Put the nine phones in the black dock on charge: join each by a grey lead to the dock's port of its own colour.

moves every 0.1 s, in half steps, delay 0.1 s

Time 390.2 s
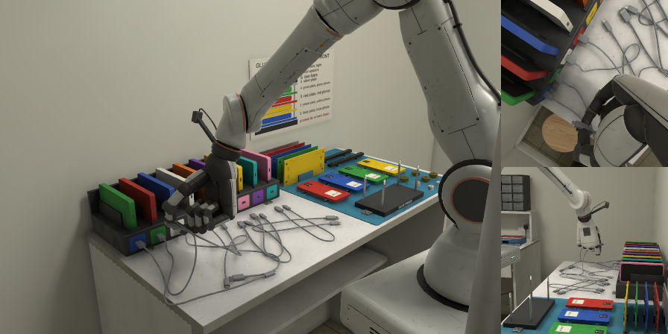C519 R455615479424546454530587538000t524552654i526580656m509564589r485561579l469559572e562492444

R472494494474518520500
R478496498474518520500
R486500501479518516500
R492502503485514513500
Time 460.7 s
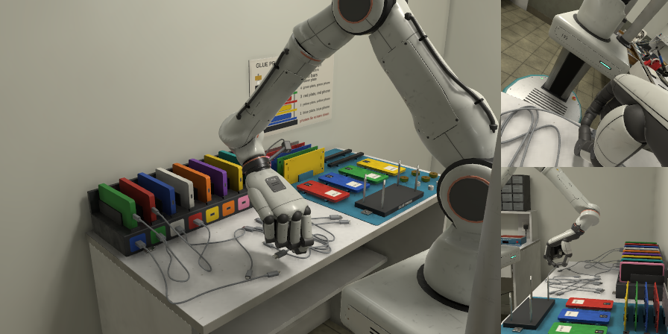C519 R522634482507600498549494413000t525559654i526576657m509564589r486560580l469559572e552503458

R480516528500536500500
R484518523502538502500
R488518519502538502500
R495518514502536502500
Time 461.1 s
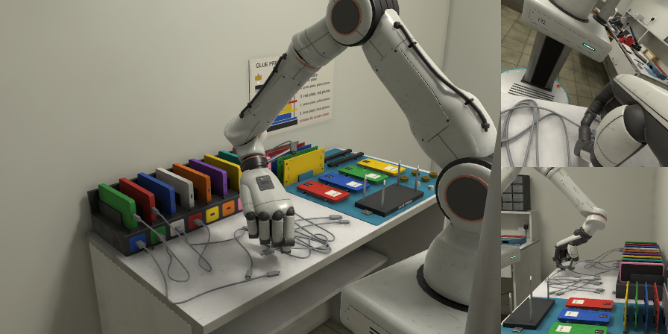C519 R517637489507600495523494403000t525559654i526576657m509564589r486561579l469560572e552508466

R499518510500536502500
R502514504500534502500
R502510500502532502500
R502504500502524502500
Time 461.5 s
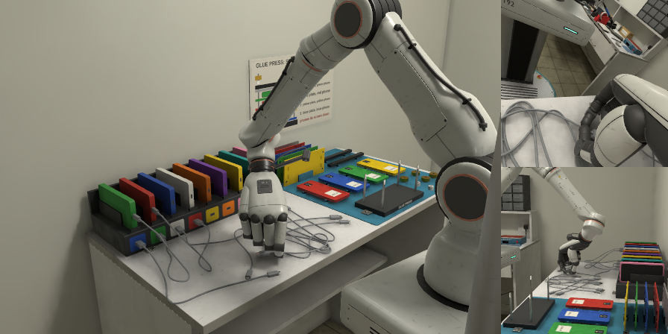C519 R516641491506600494496494400000t525559654i526576657m509564589r486561579l469560572e555509469

hold
hold
hold
hold
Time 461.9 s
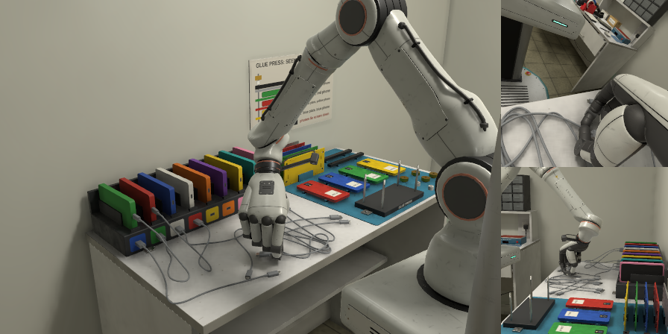C519 R516642491504600494486494401000t525559654i526576657m509564589r486561579l469560572e557508470

hold
Rt500502504i500497503m500499502r500500502l501499502
Rt499472522i496528521m500500503r500496504l502497504
Rt498439523i493563520m500496510r500498507l502495508
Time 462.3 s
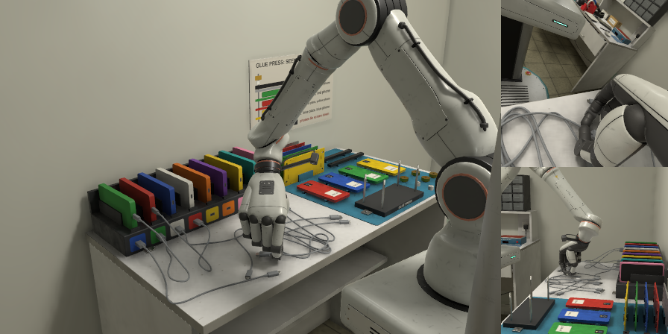C519 R516642491504600494486494401000t525559655i526576658m509564590r486561580l469559572e557508470

Rt496432516i494573513m499499509r500498511l501498506
Rt496428501i498571497m499500509r500499509l500499504
Rt497423490i502525493m500501507r500499506l500500502
Rt497421483i502502499l500500502
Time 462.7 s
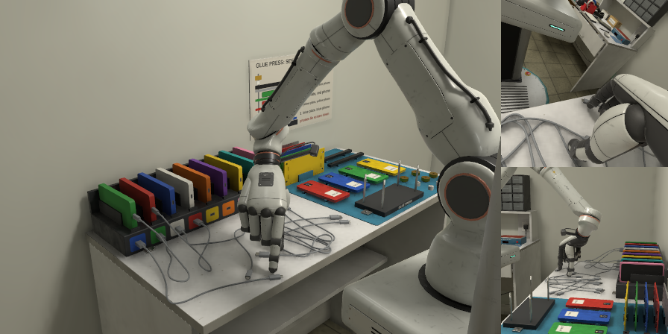C519 R515637490504600496486497401048t525536679i520649676m509562600r486557591l470556580e558505467

Rt499432481i500497501m500500503l501500503
Rt502474487
Rt501495497i501492503l501500502
Rt500505503i501490504
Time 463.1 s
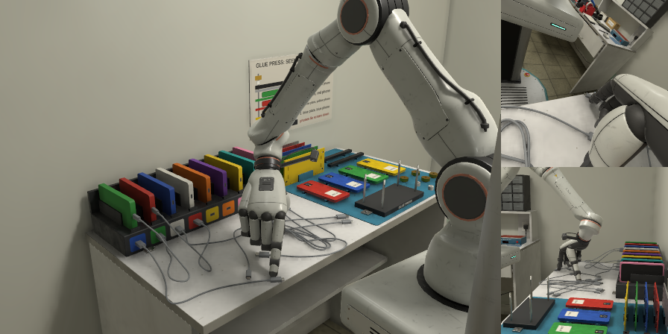C519 R516640491504600492486493401131t522456662i521655673m509562606r486557594l470555583e557508470

Rt500511506i501489504l500500501
R504512500t499517509i501488504
R502508500t499522511i501487505
R502500498t499525511i501488504
